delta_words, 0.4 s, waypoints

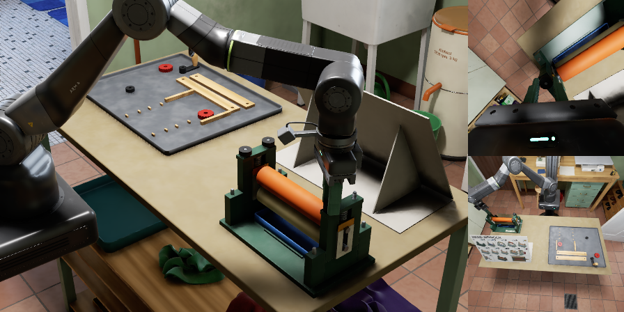R 168 705 1007, 0 100 0, -13 0 99, 27. Base. Camera 890, -1 51 86, 100 1 0

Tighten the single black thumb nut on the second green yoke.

R away 1 cw 5 close 27 B500500500
